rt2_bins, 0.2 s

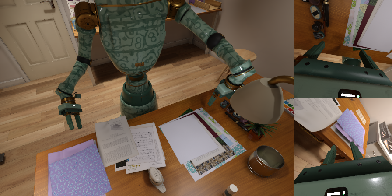R 420 -417 58, 86 13 -50, 50 -44 74, 45. L 543 315 134, -20 -2 -98, 10 -99 0, 110. Base. Camera 976 -188 695, -70 19 -69, 29 96 -3

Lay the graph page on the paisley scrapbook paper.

0 107 147 130 105 124 139 140 128 128 128 128 128 128 0 128 128 128
